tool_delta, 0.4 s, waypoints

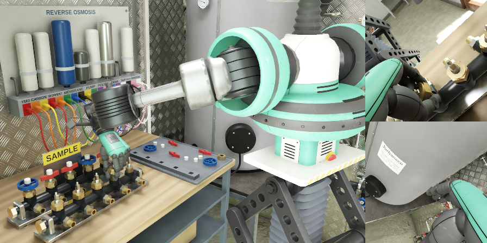R 448 110 1270, 0 100 -1, -13 1 99, 96, tips 15 -12 123, 21 106 124, 4 106 125, -13 107 122, -28 104 102. L -216 515 971, 0 100 -2, -70 1 71, 1, tips 27 -38 122, 17 -63 125, 7 -45 62, -10 -43 56, -22 -42 51. Base. Camera 597, 0 32 95, 100 -1 0

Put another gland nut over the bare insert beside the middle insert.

R500502501500500500500 L496503499499499501506t499504500i500497499m500500500r500500500l500500500 B500500500
